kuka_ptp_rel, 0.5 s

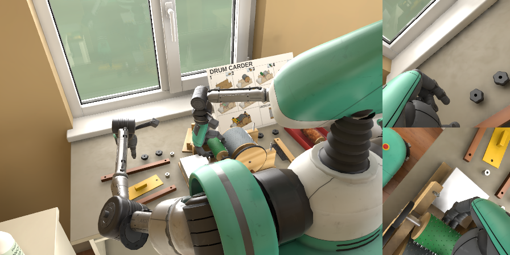R joints 90 -1 -97 58 87 -86 -31, 500 29 967, 4 -67 -74, 1 74 -67, 48, tips 15 16 124, 24 79 125, 7 79 125, -10 43 56, -22 41 51. L joints 47 35 -30 72 37 -65 14, 643 316 924, -1 1 -100, -100 -1 0, 17, tips 15 -24 125, 15 -70 125, 6 -43 74, -10 -40 66, -22 -39 60. Torso joints 317. Base. Camera -248 333 1655, 77 -22 -59, -31 -95 -5

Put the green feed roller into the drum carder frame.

R: PTP_REL {A1 -1.25, A2 -0.26, A3 -0.44, A4 -0.63, A5 -0.80, A6 1.00, A7 -0.17}
R: GRIP(33.8)
L: GRIP(17.7)
